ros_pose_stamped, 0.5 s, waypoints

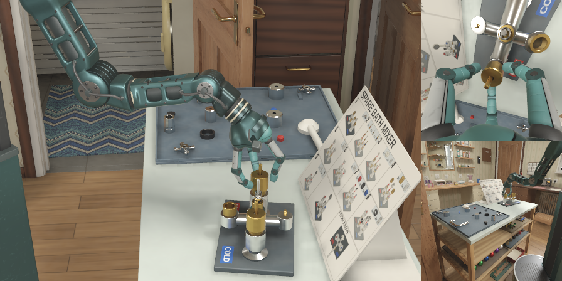R 337 -457 120, 11 -20 -97, -35 91 -23, 47, tips 0 -32 152, 28 16 153, -27 16 152. Base. Camera -717 -1299 956, 64 60 -48, 68 -73 -1
pose: {position: {x: 0.3373, y: -0.4570, z: 0.1202}, orientation: {x: -0.181, y: 0.977, z: -0.109, w: 0.037}}
gripper: {position: 0.0468}
thumb: {thumb_x: 0.0000, thumb_y: -0.0318, thumb_z: 0.1522}
index: {index_x: 0.0277, index_y: 0.0160, index_z: 0.1530}
middle: {middle_x: -0.0271, middle_y: 0.0157, middle_z: 0.1522}
base: {forward: 0.0000, left: 0.0000, turn_left: 0.000}

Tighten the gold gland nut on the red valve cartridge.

pose: {position: {x: 0.3373, y: -0.4558, z: 0.1197}, orientation: {x: -0.177, y: 0.978, z: -0.105, w: 0.037}}
gripper: {position: 0.0375}
thumb: {thumb_x: 0.0000, thumb_y: -0.0278, thumb_z: 0.1522}
index: {index_x: 0.0227, index_y: 0.0130, index_z: 0.1520}
middle: {middle_x: -0.0231, middle_y: 0.0137, middle_z: 0.1522}
